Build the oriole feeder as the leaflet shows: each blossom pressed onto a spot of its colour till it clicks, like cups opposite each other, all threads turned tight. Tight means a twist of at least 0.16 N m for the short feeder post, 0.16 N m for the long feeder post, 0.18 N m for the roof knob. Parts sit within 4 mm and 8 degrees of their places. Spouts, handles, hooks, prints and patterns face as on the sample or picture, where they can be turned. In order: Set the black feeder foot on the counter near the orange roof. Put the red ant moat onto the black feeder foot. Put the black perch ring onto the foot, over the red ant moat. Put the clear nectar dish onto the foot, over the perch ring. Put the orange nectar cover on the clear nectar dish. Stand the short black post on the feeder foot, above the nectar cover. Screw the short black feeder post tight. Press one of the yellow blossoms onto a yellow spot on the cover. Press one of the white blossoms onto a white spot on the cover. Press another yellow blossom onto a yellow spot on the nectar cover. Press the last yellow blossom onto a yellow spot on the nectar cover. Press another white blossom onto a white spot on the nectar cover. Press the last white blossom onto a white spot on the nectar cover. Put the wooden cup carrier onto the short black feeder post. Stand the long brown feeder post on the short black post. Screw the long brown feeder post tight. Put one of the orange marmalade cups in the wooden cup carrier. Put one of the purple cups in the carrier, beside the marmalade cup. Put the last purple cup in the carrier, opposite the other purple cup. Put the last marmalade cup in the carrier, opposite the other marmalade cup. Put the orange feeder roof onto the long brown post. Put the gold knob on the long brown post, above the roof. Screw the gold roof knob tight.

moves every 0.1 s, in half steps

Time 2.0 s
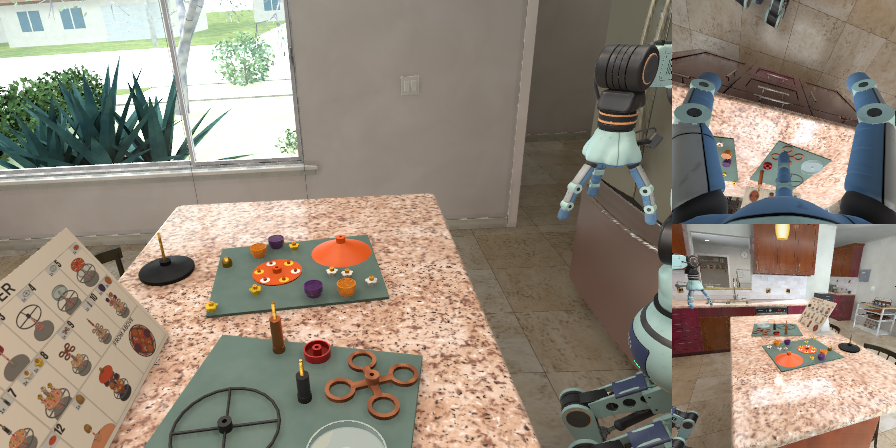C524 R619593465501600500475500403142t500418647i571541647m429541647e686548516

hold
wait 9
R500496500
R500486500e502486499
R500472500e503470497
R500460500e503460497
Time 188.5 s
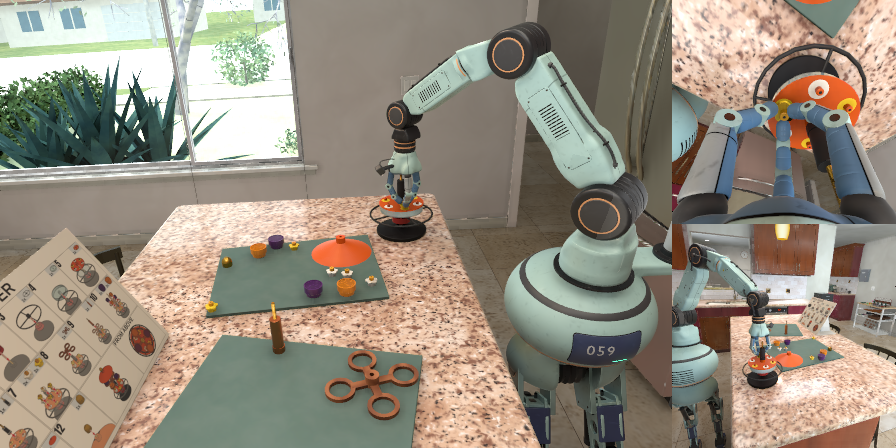C524 R541632581500600501491499600013t500484647i512507645m487507645e593528526

Ri507505504m495505504
Rt500501500i508505505m495505505
hold
Ri508506505m494506505
Rt500506499i506504503m500502503
R500520500t500506500i503502502m502500502
R500514500m502499502
R498510501t500499500i502502501m503498501
R498506501t500504498i497499499m503498499
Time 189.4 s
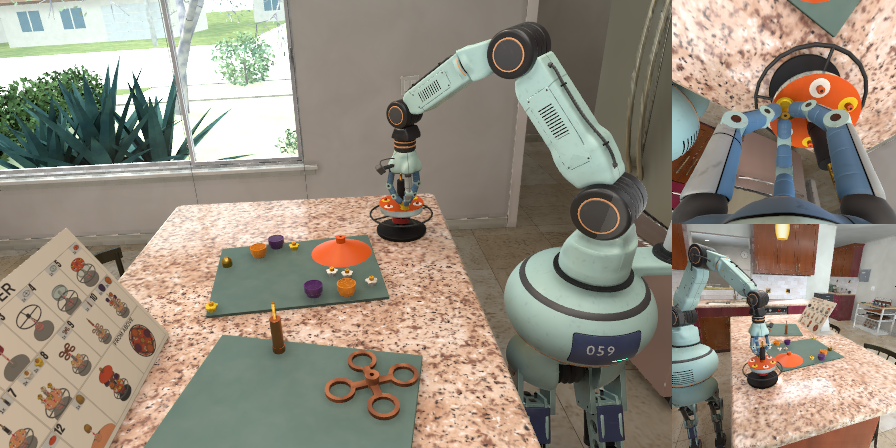C524 R542632581501600501491499600011t500488647i514507646m489506647e593528526

R498506501t500510494i489494494m510494493
Rt500516491i482490489m517490488
R498504501t500517491i483490489m518490488
hold
Rm517490489
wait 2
R498500501
R498498501
hold
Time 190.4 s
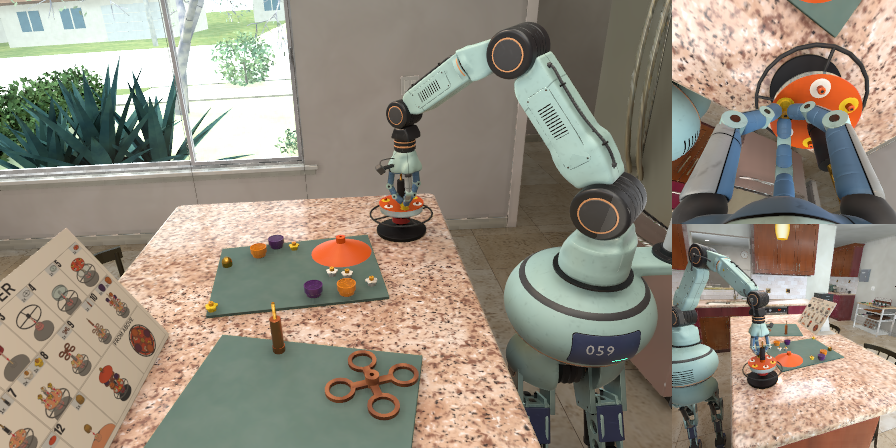C524 R542632581501600500491500600008t500488647i511507645m491505645e593528526

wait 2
Rt500509496i492495496m508495495
R498500501t500499500i499500500m501500500
Rt500498500i502501500m498501500
R498500501t500496500i503502500m497502500
Rt500488500i510506500m491505500
R500498500i510505501m489507500
R500496500i506503501m492505501
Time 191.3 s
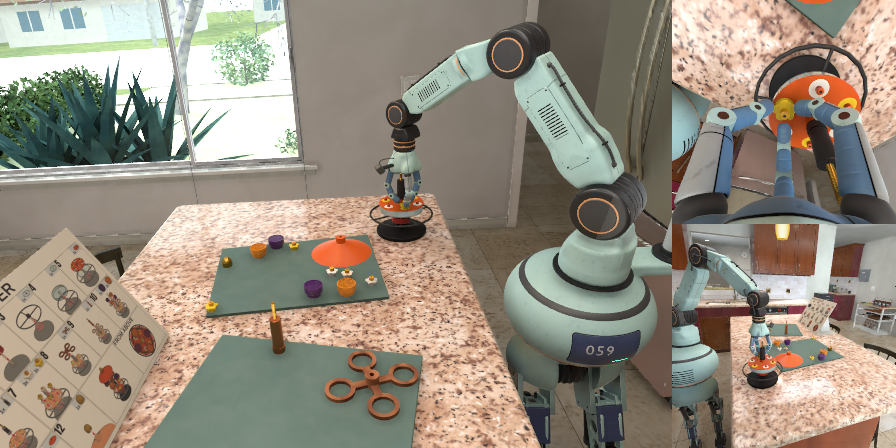C524 R541631581501600500491500600030t500477647i520512646m481511646e593528526

R500492500t500498500
R500484500
R497474497
R490470478500496500500
R479472454500490500500
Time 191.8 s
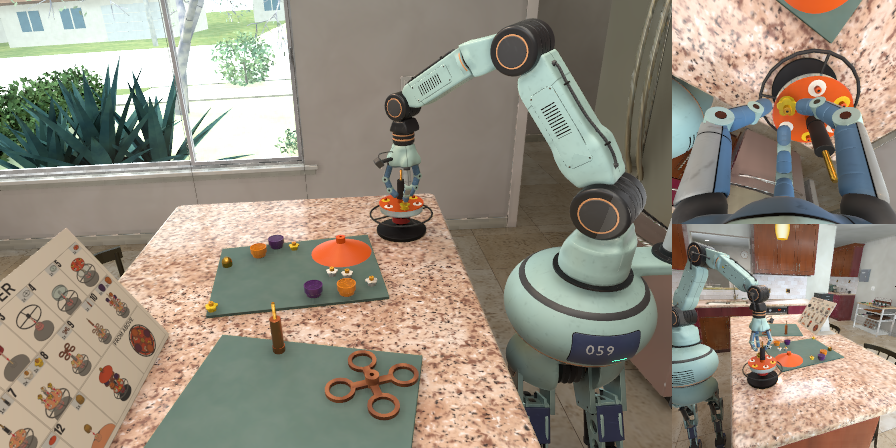C524 R540626578501600500489500599033t500476647i521512646m479512646e595526523

R468488430500484500500
R461504413500480500500
R459518406500480500500
R457524406498480501500
R457526408498478501500
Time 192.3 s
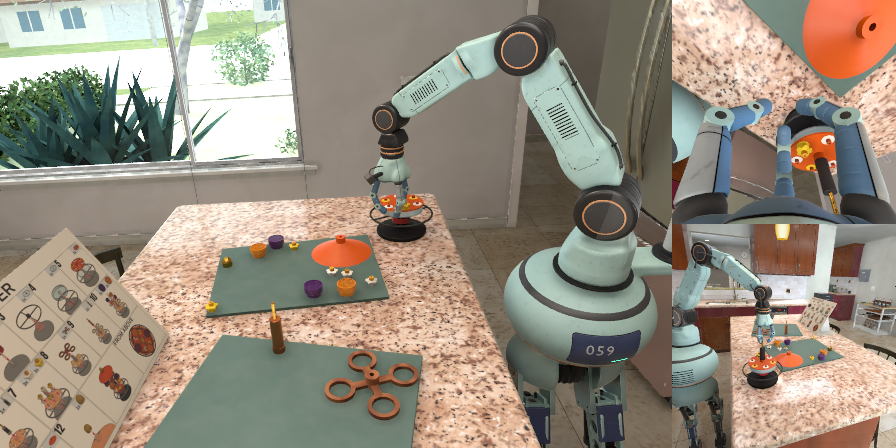C524 R529629554501600501471500596033t500476647i521512646m479512646e592524512

R457526406498478501500
R459526408498480501500
R459526408498480501500
R458526410500480500500
R461528415500480500500
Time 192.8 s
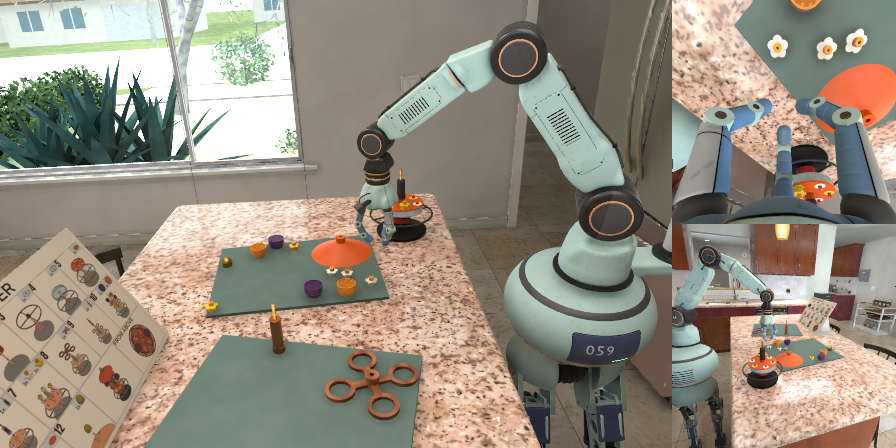C524 R518636529501600501453500588033t500476647i521512646m479512646e586526502

R466532422498482501500
R471536435498486501500
R482538459498492501500
R491532484499496502500
R499518496
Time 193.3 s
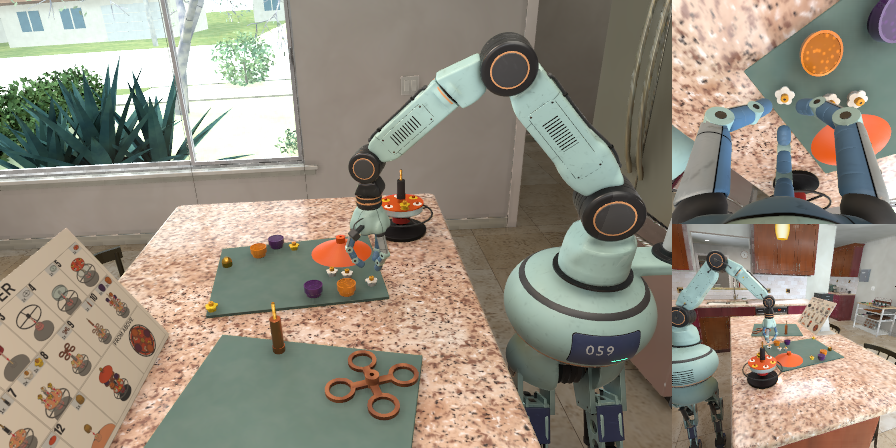C524 R513645517501600501444500583033t500476647i521512646m479512646e579530497

hold
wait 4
R500500500
hold
hold
R500510500
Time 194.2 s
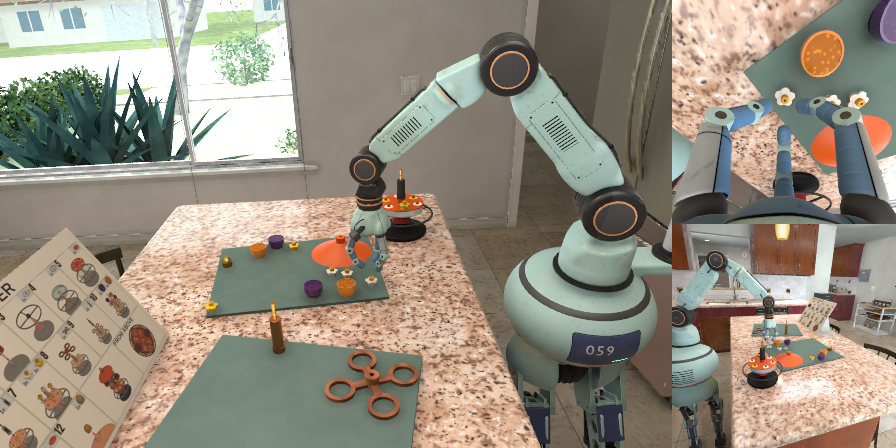C524 R513645517500600500445500583033t500476647i521512646m479512646e579530497

R499522498
R499534498499500498500
R498538499
R498532501
R500522500
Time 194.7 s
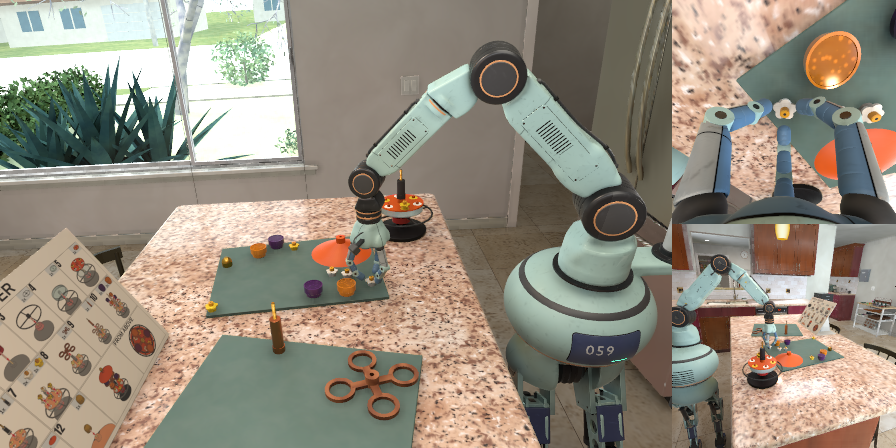C524 R512654517501600500445501583033t500476647i521512646m479512646e574534498

R502510499
hold
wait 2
Rt500506499i497498500m504498500
hold
Rt500505500i497498500m504498500
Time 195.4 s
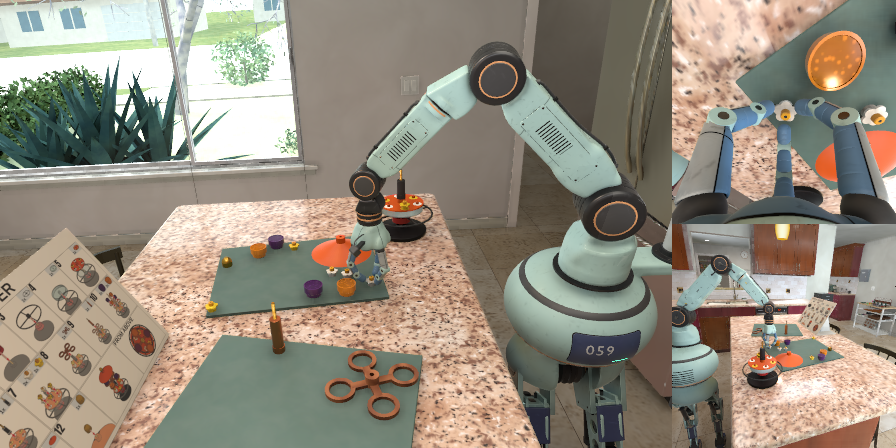C524 R513654516501600500445501583027t500480646i519511646m481511647e574534498

Rt500504500i497498500m504497500
Rt500504500i497498500m504498500
Rt500505500i497498500m504497500
Rt500504500i496498500m504498500
Rt500504500m505497500
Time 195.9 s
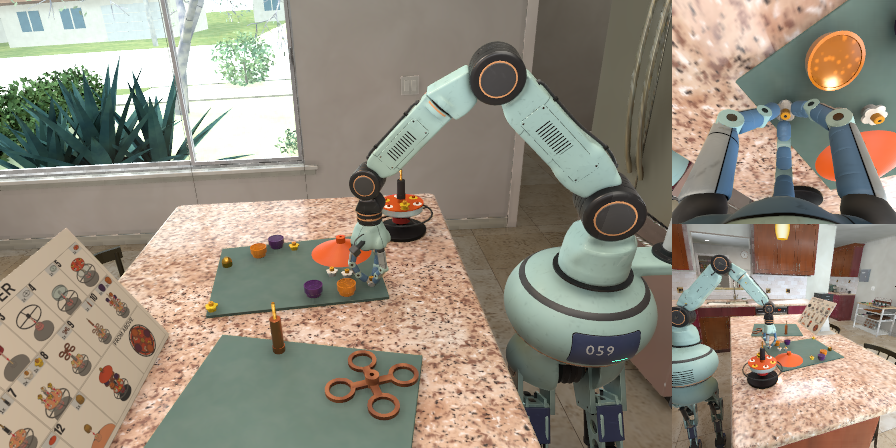C524 R513654516501600500445501583016t500487646i515509646m486508647e574534498

Rt500504500i496498500
Rt500502499i497498498m504498498
Rt500508496i489494494m511494493
Rt500514492i482490489m519489488
R500504500t500516491i479488487m521488486
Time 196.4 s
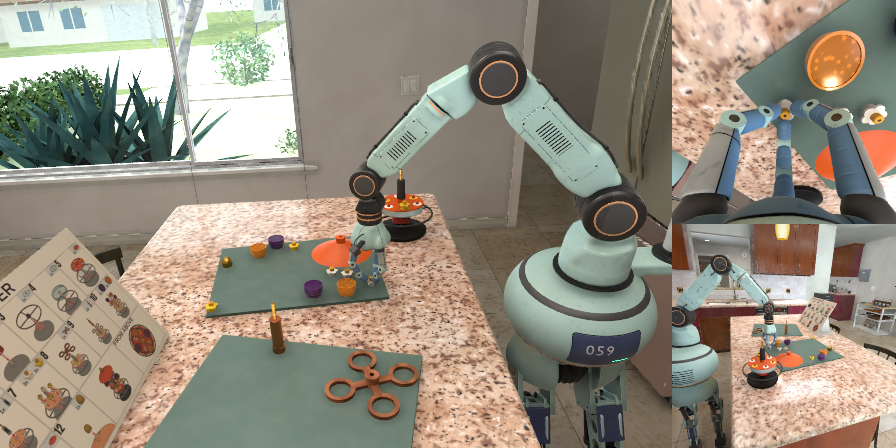C524 R513654516501600500445501583014t500487647i515508647m486508647e574534498

hold
hold
R500500500
R501492502500502500500
R502482508500504500500
R507472525500516500500
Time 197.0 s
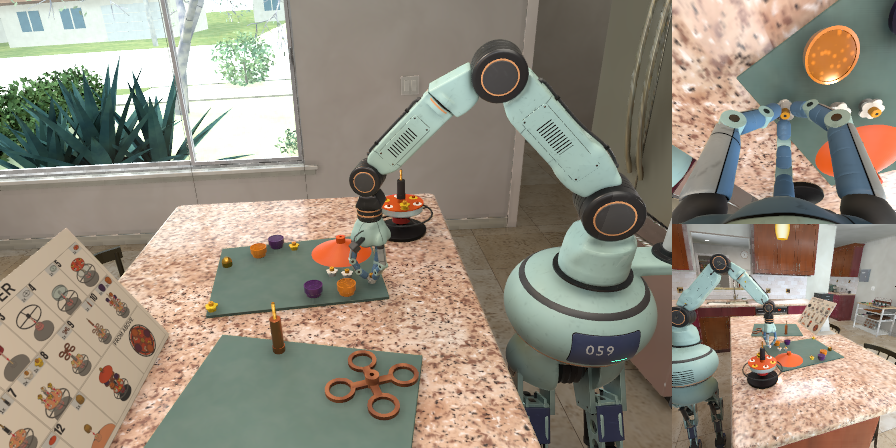C524 R513651518501600500447501585014t500487647i515508647m486508647e575533498

R512462549500532500500
R518458570500546500500
R522456583500556500500
R524456591502560499500
R524460591502562499500
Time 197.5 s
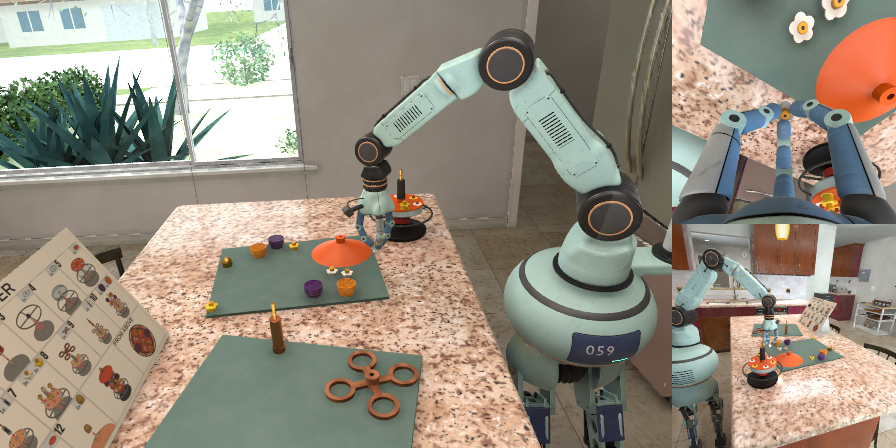C524 R518640539501600500493500600014t500487647i515508647m486508647e581529506

R524460593502562499500
R526460590502560499500
R526458590500562500500
R525460589500562500500
R524462591502560499500
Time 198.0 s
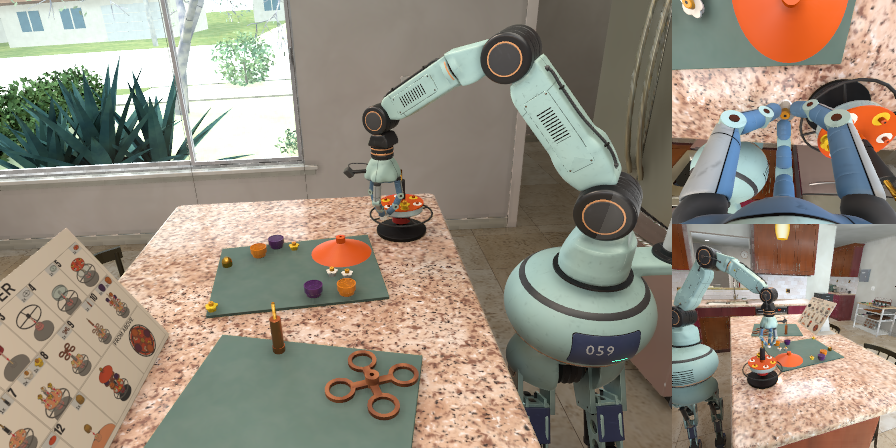C524 R525629563501600499549500587014t500487647i515508647m486508647e587528516

R523466587502558499500
R523472581502554499500
R520480571502548499500
R513494552502536499500
R508510527500518500500
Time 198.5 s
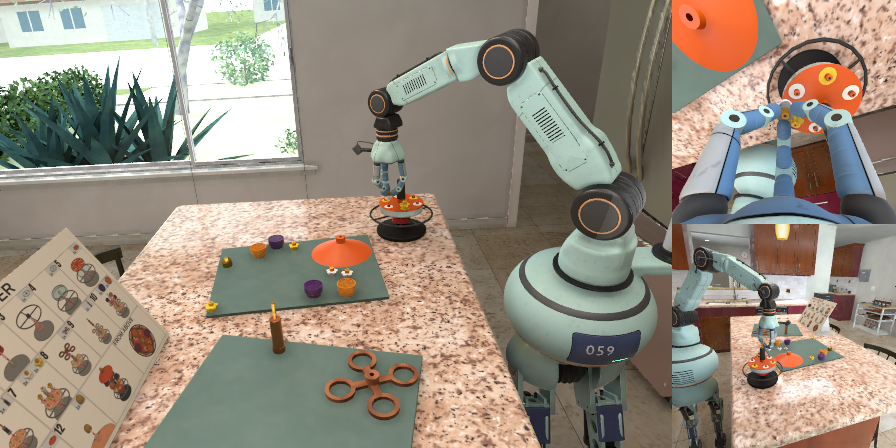C524 R530624582501600500581499558014t500487647i515508647m486508647e589531526

R503514510500506500500
R501508502502502499500
hold
hold
hold
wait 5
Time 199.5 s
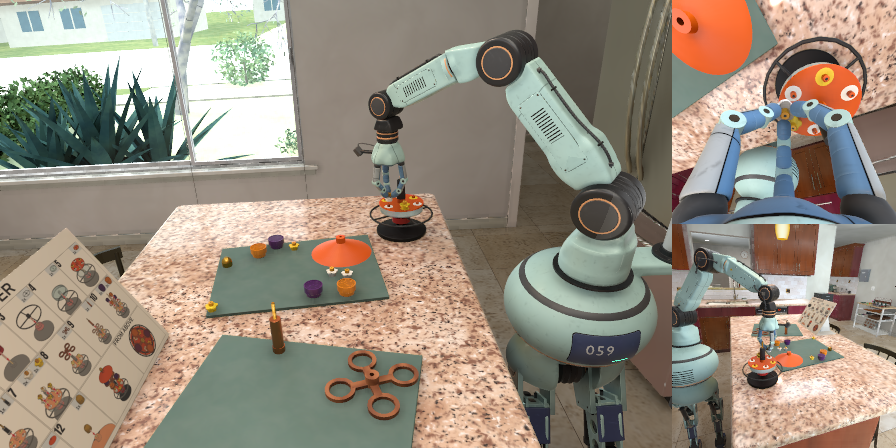C524 R530625583501600500582499557014t500487647i515508647m486508647e588532527

R499508513
R500514523498500499500
R499518519
R498520509
R501518502
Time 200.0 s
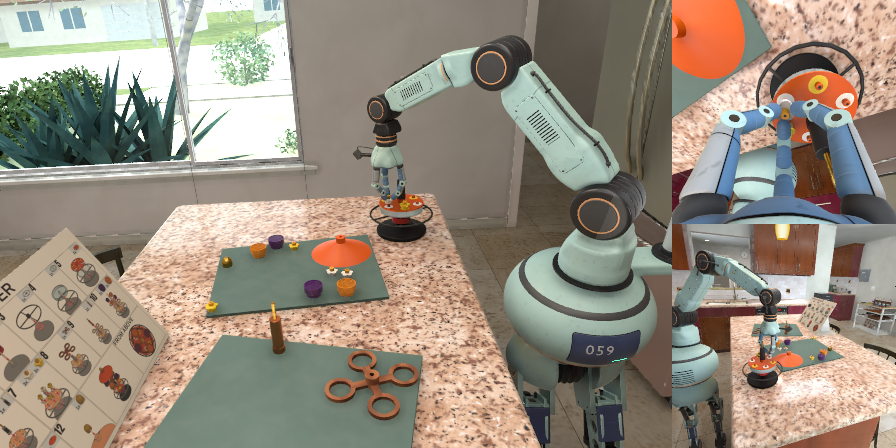C524 R530629586502600499582499557014t500487647i515508647m486508647e586535530

R500512500
R500506500
hold
hold
hold
R500504500
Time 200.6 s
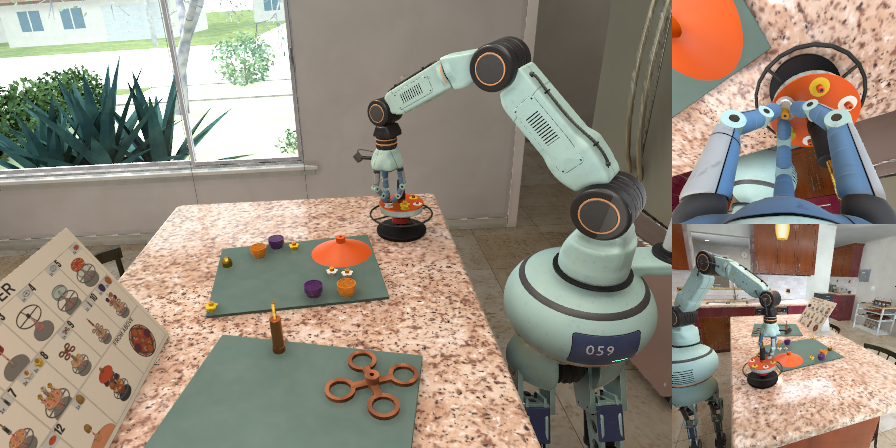C524 R530631586502600499582499557014t500487647i515508647m486508647e586535531

R500510500
R500512500
R500514500
R500518500
R500522500
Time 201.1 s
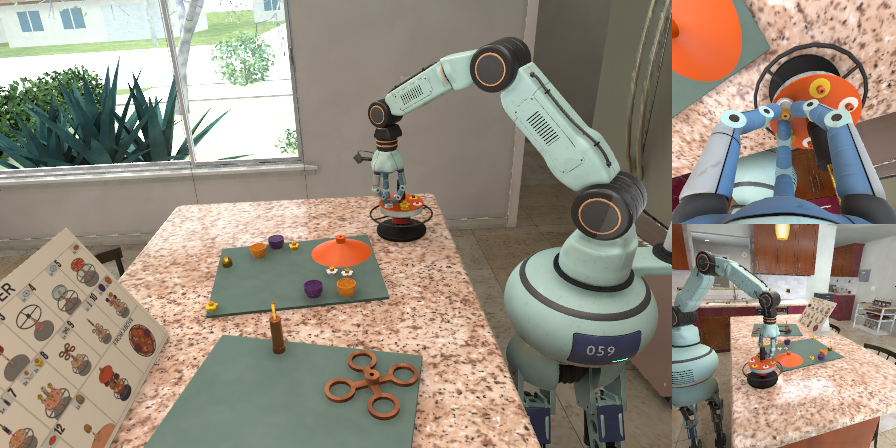C524 R530632586501600500582499557014t500488646i515509647m486508647e586535531

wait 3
R500516500
R500510500
R500504500
R500498500
R500496500
hold
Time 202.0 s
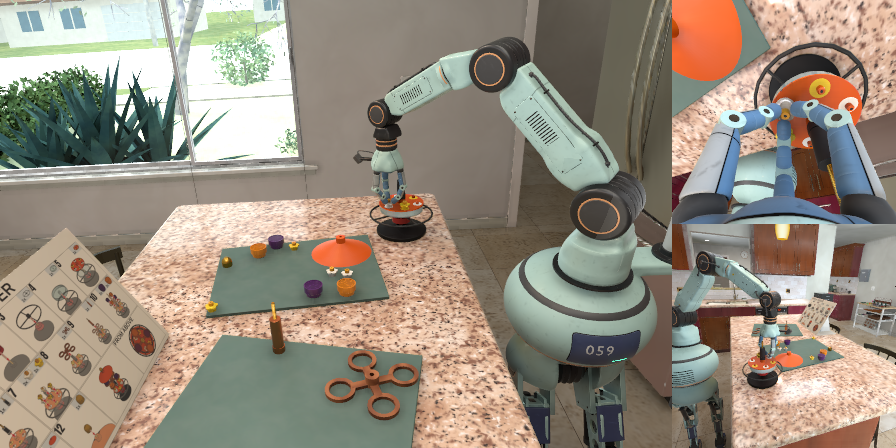C524 R530632586502600499582499557014t500488646i515509647m486508647e586535531

hold
R500498500t500513493i482489489m519489488
Rt500503496i491495494m509495494
Rt500492499i502501498m497502498
R500498500500498500500t500488501i506504500m493505500
Rt500488502i507504501m492505501
R500498500500500500500t500494501m494504501
R500496500i502501500m498501500
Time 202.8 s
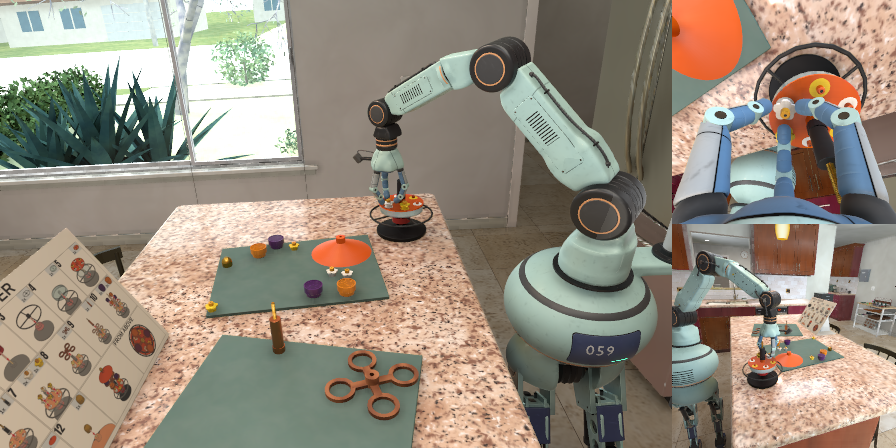C524 R530631586502600499582499558032t500475647i521512647m479512647e586535531

R500492500
R498482499
R492474494
R474476480
R452482464501496502500
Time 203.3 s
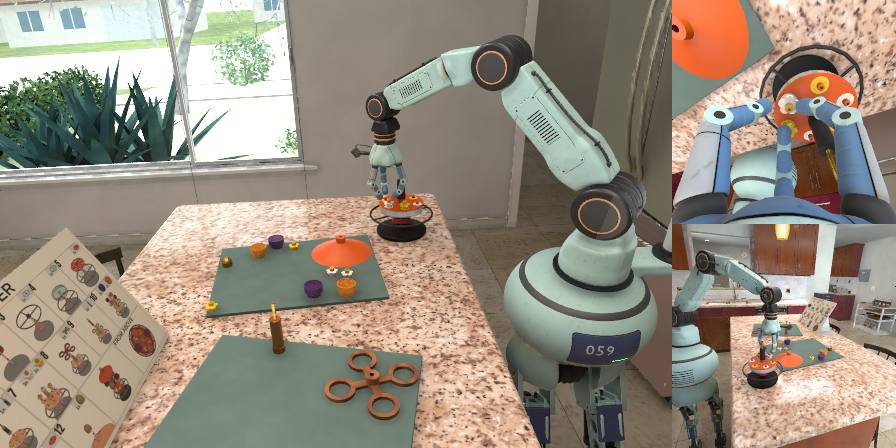C524 R528626584502600499582499558032t500475646i521512646m479512646e586534529

R432498444501494502500
R423512433501494502500
R422520422499492502500
R425522417499492502500
R428520416501492502500
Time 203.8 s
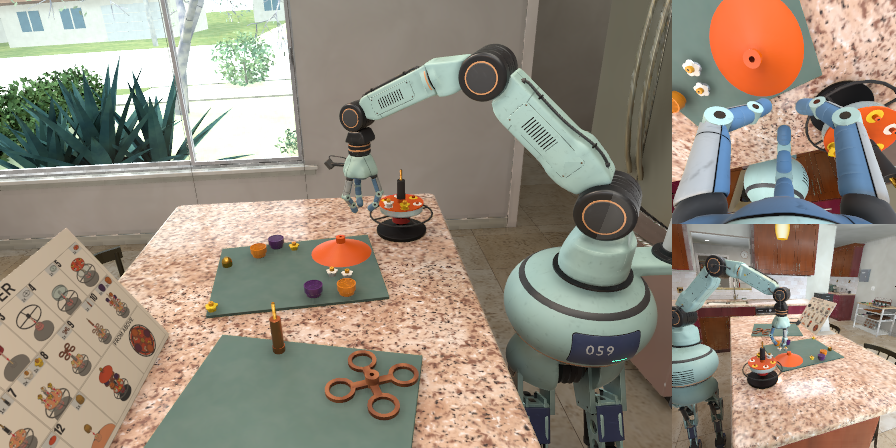C524 R508629566500600500578500563032t500475646i521512646m479512646e576538521

R430520414501492502500
R434520413499494502500
R434520413499494502500
R432520413501492502500
R432520413501492504500
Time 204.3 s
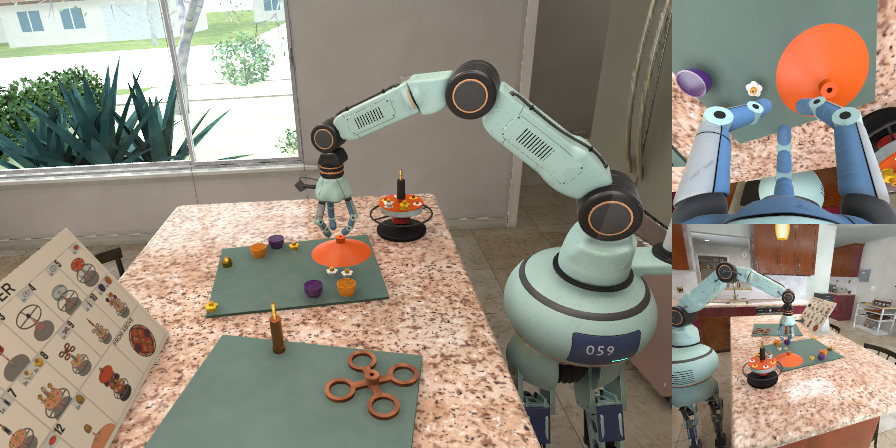C524 R489634542499600500573500568032t500475646i521512646m479512646e566545511

R434520415499494504500
R434520415499492502500
R435518419501492502500
R441518423501494502500
R454514440499496502500
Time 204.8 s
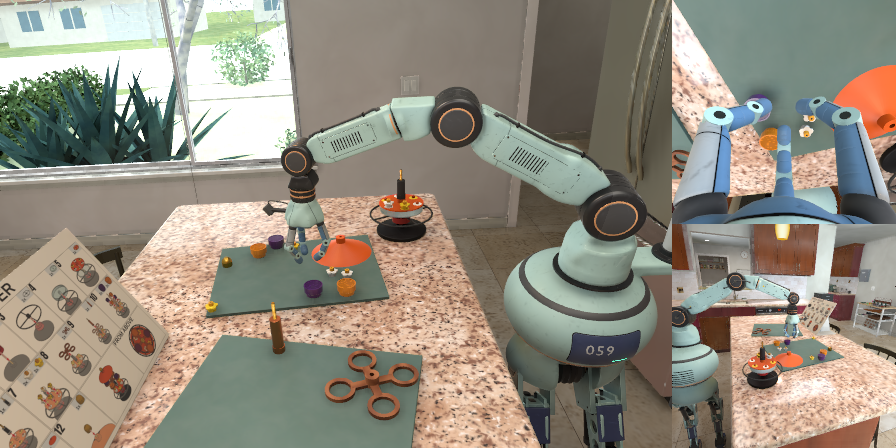C524 R472640519498600501568501573032t500475646i521512646m479512646e556557502

R471508463499496502500
R485504483
hold
hold
hold
hold
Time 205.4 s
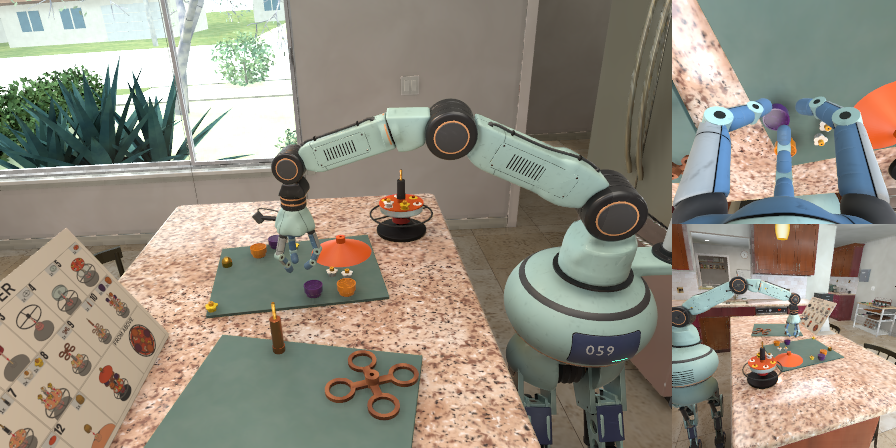C524 R468641514497600500567502574032t500475646i521512646m479512646e553561500

B499500500
B492500500
B480500500
B467500500
B455500500
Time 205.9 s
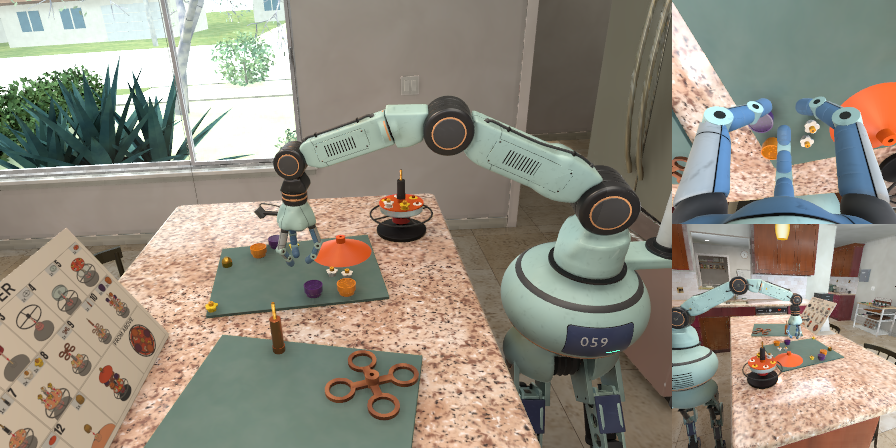C524 R468641524497600501567502574032t500475646i521512646m479512646e554561508

B446500500
B441500500
B439500500
B440500500
B446500500
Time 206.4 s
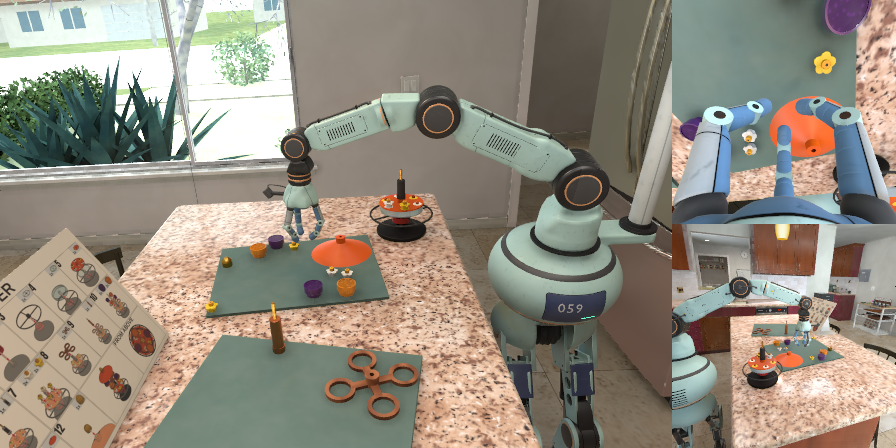C524 R469641557497600500567502574032t500475646i521512646m479512646e554561539

B454500501
B467500501
B480500500
hold
hold
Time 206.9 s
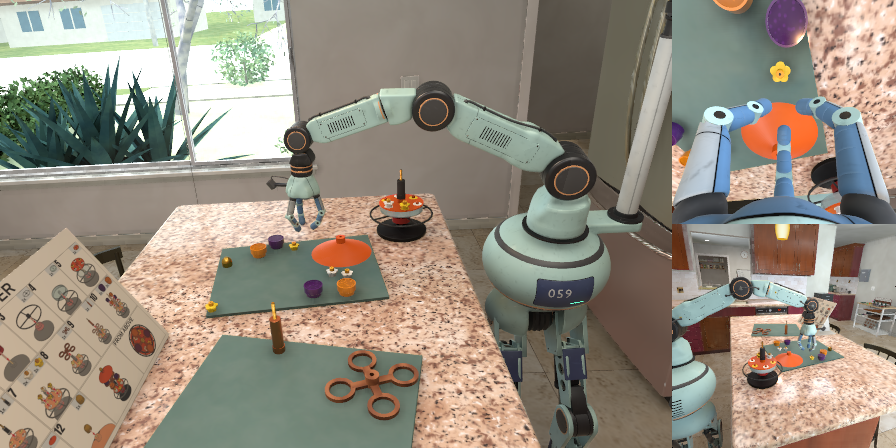C524 R469641570497600500567502574032t500475646i521512646m479512646e555561555

hold
hold
hold
R501500502
hold
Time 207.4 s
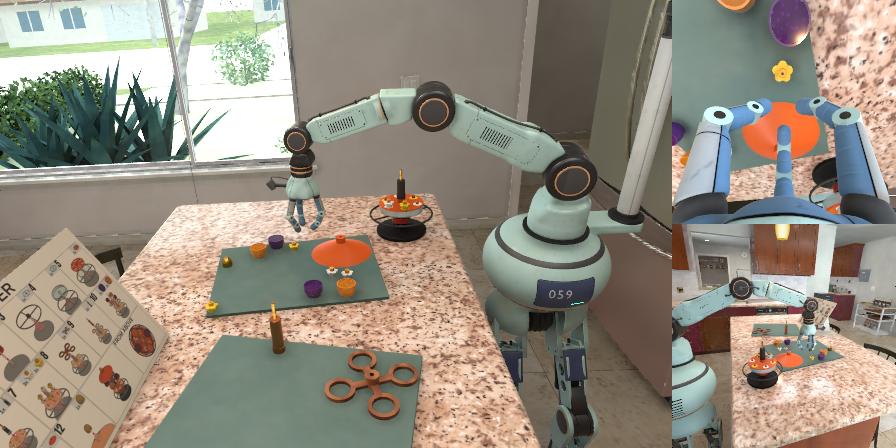C524 R469641569497600500567502574032t500475646i521512646m479512646e555561555

hold
hold
R498500501
R492504502
R482508503
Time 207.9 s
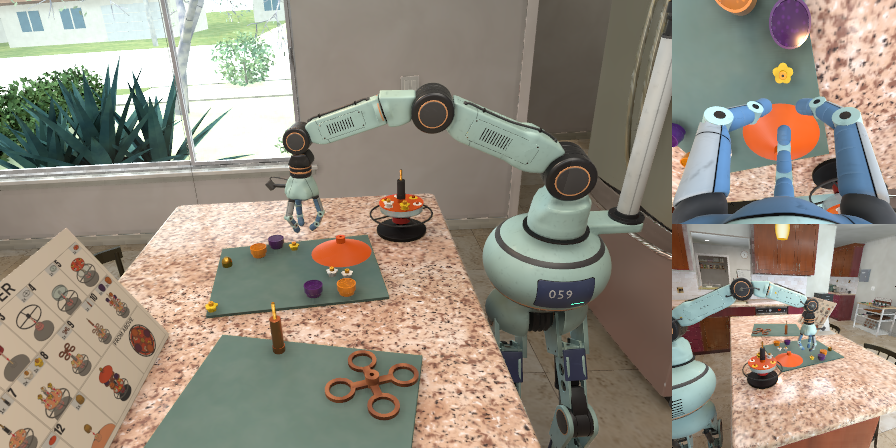C524 R468641569497600500567502574032t500475646i521512646m479512646e554562555

R469514507
R460518507
R467516507
R476510505
R488506503500502500500
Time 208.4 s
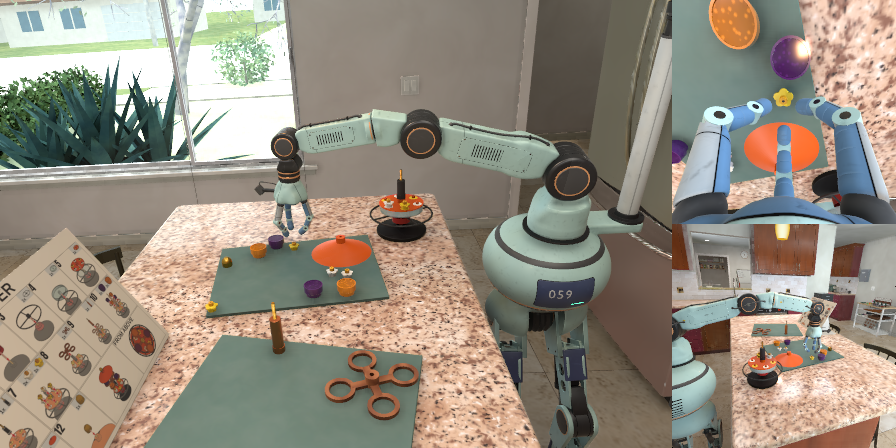C524 R460645571497600500567502574032t500475646i521512646m479512646e548578558

hold
R500500500
hold
hold
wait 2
R499510498
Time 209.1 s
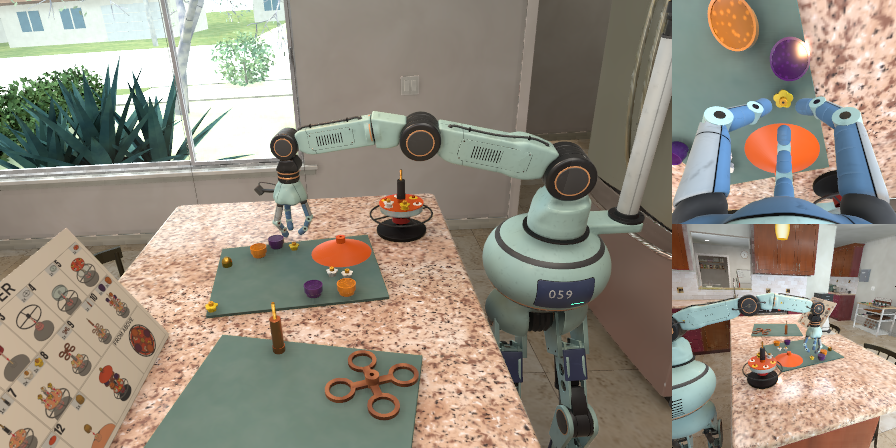C524 R460645571497600500568502574032t500475646i521512646m479512646e548580558

R499522498
R499532498
R501536498
R501532498
R499522498
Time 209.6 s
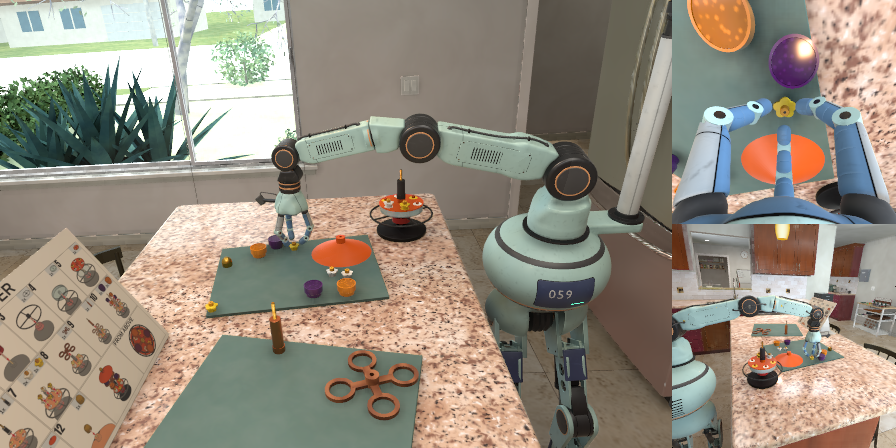C524 R460653570497600500568502574032t500475646i521512646m479512646e547581557

R500512500
hold
hold
hold
Rt500505500i497498500m504498500
R498500501502500499500
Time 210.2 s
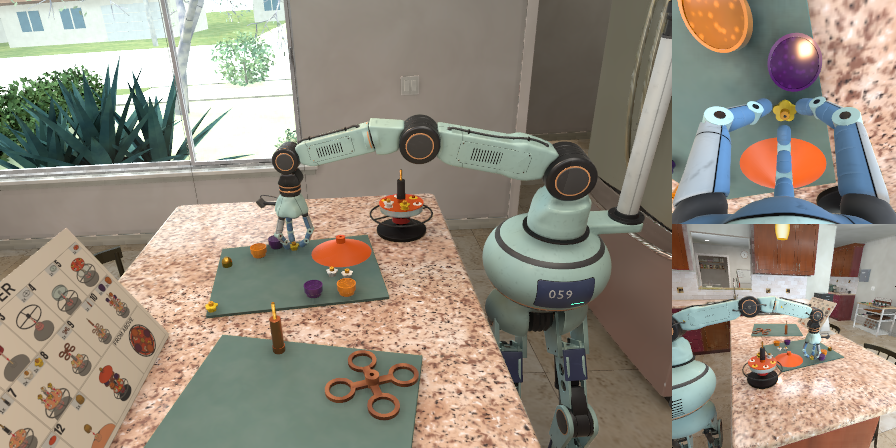C524 R460654570497600500568502574031t500476647i520512646m480512646e547581557

Rt500505500i496498500m504498500
Rt500505500i496498500m504497500
R502500499t500505500m504497500
Rt500505500i496498500m504497500
Rt500505500i496498500m504497500
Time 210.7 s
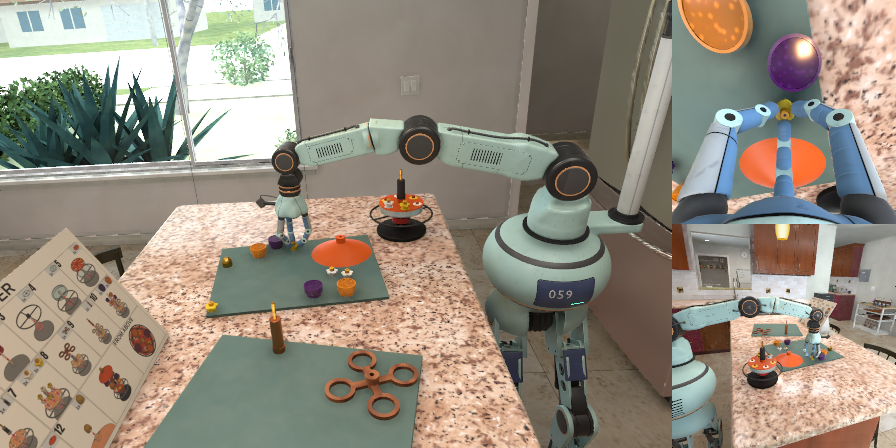C524 R460654570497600501568501574017t500485647i516509646m485508647e547582557

Rt500505500i501500500m505497500
Rt500505500i501500500m505497500
Rt500500499m506497499
Rt500500499m507496499
Rt500505498i496498498m506497497
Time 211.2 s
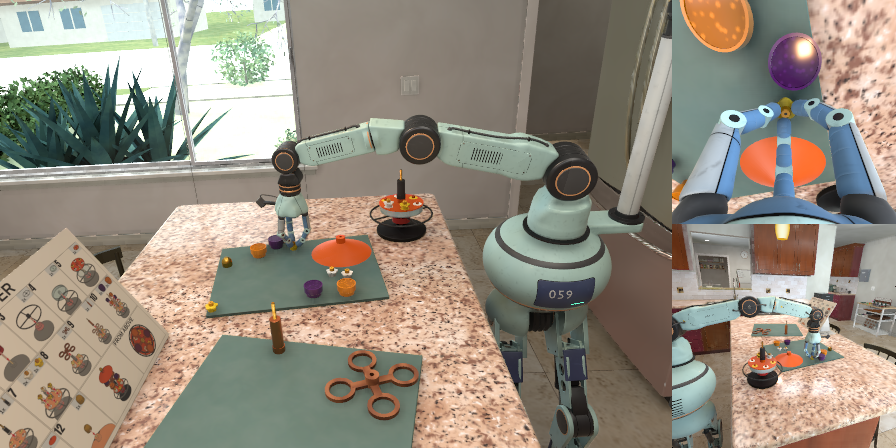C524 R460654570497600501568501574014t500486647i517509647m489506648e547582557

Rt500512496i487493494m512493493
Rt500518491i480489488m518490487
Rt500520489i477487486m520488485
R500504500
hold
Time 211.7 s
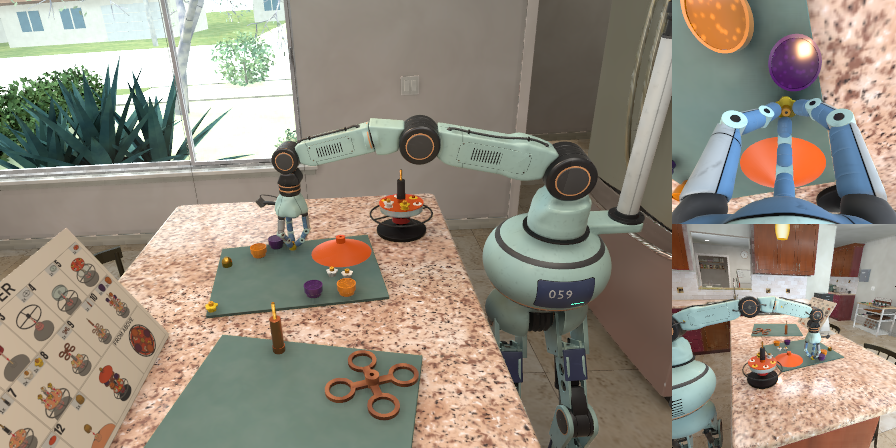C524 R460654570497600501568501574014t500487647i518510648m490507647e547582557

R500502500
R501498502
R505488503500502500500
R514476506500506500500t500514493i483490491m515490490
R537464514500516500500
R561456524500528500500
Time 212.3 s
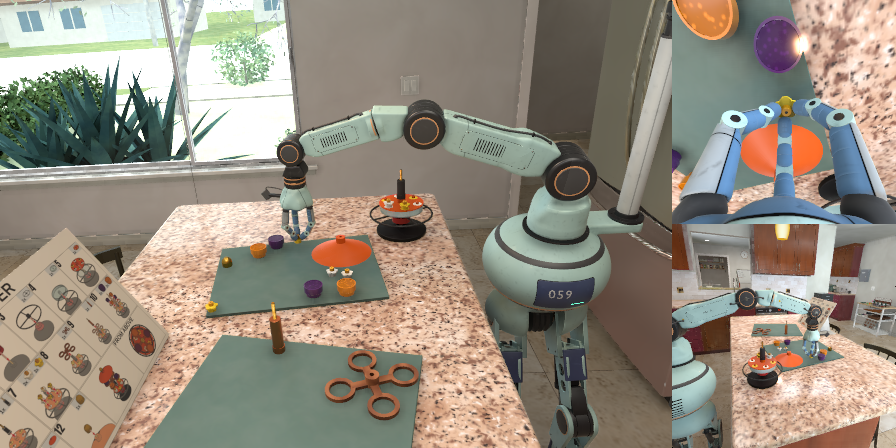C524 R466648572497600501574501567014t500487647i518510648m490507647e550572557

R579454530500536500500t500515492i482489490m516490489
R586458532500540500500t500517491i480488488m517489487
R591458536499544498500t500518490i478487487m519488486
R593458536499544498500t500519490i477487486m520487485
R591460536499542498500
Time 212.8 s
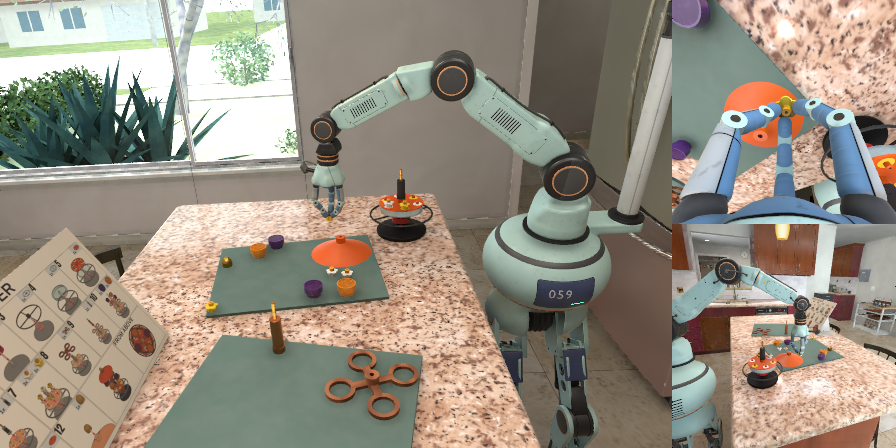C524 R489636582497600502594502534014t500487647i518510648m491507647e567544558

R591460535499542498500
R591460535499544498500
R591460536501542498500
R591462536501542498500
R585466534499540498500
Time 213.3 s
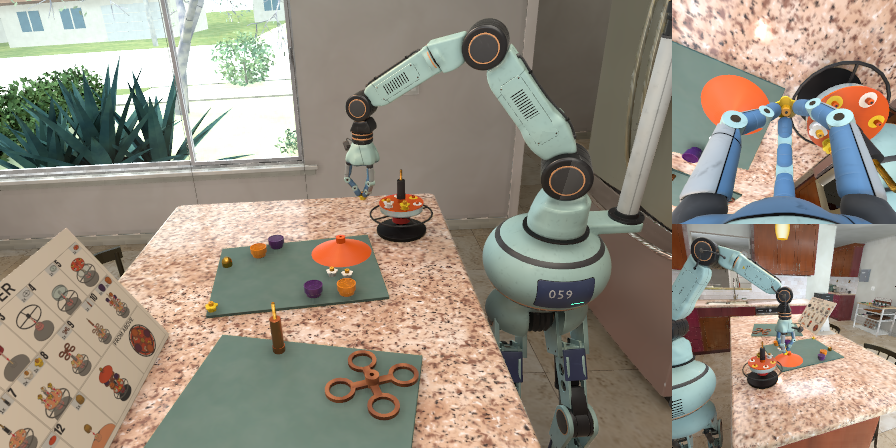C524 R514626591498600503600502494014t500487647i518510648m491507647e586527558

R575474531499536498500
R563484526501530498500
R540502516501520498500
R519514507t500516491i480488488m517489488
R505514503500502500500t500514493i483490491m514490491
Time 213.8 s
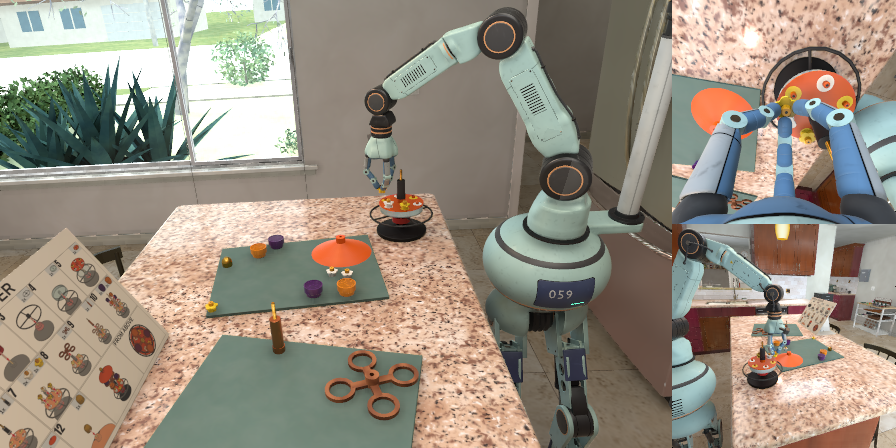C524 R526625596499600504597502475014t500487647i518510648m491507647e595522558

hold
hold
hold
R500500500
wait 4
R509508504501500498500
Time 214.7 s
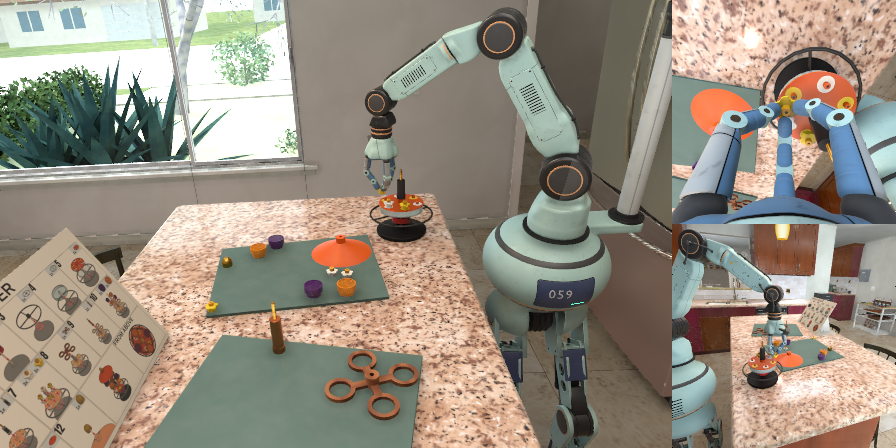C524 R526625596499600504597502475014t500487647i518510648m490507647e595522558

R516516506501500496500
R514520504
R507520502
R502516501
R500512500
